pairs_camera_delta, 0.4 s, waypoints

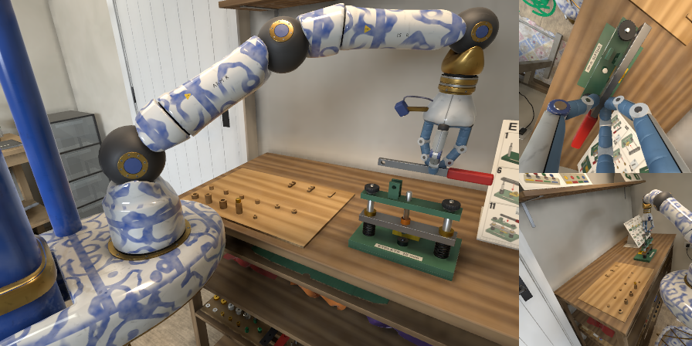R 365 -17 639, 0 90 43, 60 -34 72, 3, tips 0 -18 146, 6 2 146, -5 3 147. Base. Camera 464, -6 -92 -38

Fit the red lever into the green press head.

position x=+16 y=+22 z=-23 rotation rx=+0.0 ry=+0.0 rz=-0.1 grip=+13 thumb thumb_x=+0 thumb_y=+19 thumb_z=-10 index index_x=-24 index_y=-14 index_z=-20 middle middle_x=+26 middle_y=-15 middle_z=-21 | base forward=+0 left=+0 turn_left=+0.0
